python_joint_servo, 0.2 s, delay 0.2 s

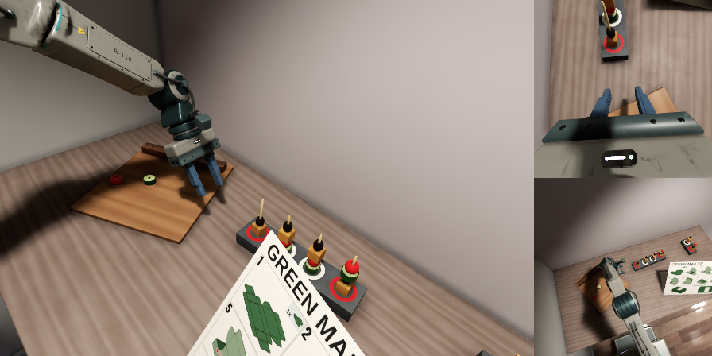R joints -10 52 -6 76 -30 57 -70, 688 -37 101, 5 -50 -87, -100 -8 -1, 43. Torso joints 584. Base. Camera 363 -480 547, 61 51 -61, 68 -72 8
arm.servo_j([-0.182, 0.905, -0.108, 1.330, -0.529, 0.989, -1.219])
arm.gripper.move(0.043)
torso.move(0.584)
base.move(0.000, 0.000, 0.000)

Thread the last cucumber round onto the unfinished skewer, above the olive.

arm.servo_j([-0.341, 0.905, -0.116, 1.341, -0.489, 1.049, -1.103])
